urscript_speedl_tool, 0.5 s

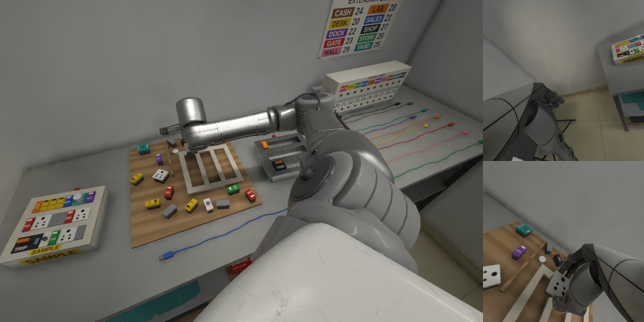R -194 528 594, 0 100 0, -36 0 93, 41, tips 14 21 134, 26 78 135, 7 78 135, -11 47 60. L -621 333 -312, 0 100 0, 79 0 -61, 104, tips 9 10 133, 25 -112 135, 6 -113 135, -11 -113 131. Base. Head -52 46. Camera 642, 0 72 69, 100 0 0

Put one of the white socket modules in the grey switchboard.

speedl(in_tool([-0.229, -0.066, -0.004, 0.00, 0.01, 0.04]), a=5) # right
rq_move(192) # right
set_thumb([0.000, 0.000, 0.000]) # right
set_index([0.000, 0.000, 0.000]) # right
set_middle([0.000, 0.000, 0.000]) # right
set_ring([0.000, 0.000, 0.000]) # right
speedl(in_tool([0.001, 0.000, 0.000, 0.00, 0.00, 0.00]), a=5) # left
rq_move(0) # left
set_thumb([0.000, 0.000, 0.000]) # left
set_index([0.000, 0.000, 0.000]) # left
set_middle([0.000, 0.000, 0.000]) # left
set_ring([0.000, 0.000, 0.000]) # left
set_base([0.000, 0.000, 0.000])
set_head([0.00, 0.00])
